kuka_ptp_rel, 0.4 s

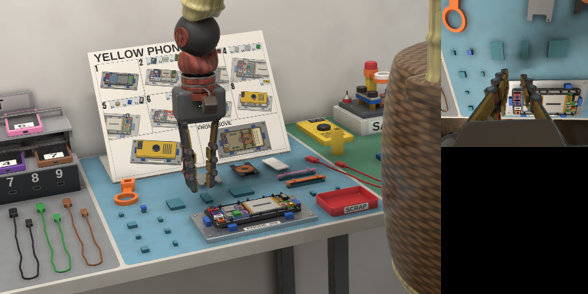R joints -24 42 33 86 9 17 27, 543 241 870, 1 5 -100, -20 -98 -6, 24. Torso joints 415. Base. Camera -623 825 1386, 83 -45 -33, -50 -87 -7

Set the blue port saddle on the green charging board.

PTP_REL {A1 -4.13, A2 8.13, A3 -6.12, A4 -10.85, A5 -7.04, A6 10.19, A7 10.82}
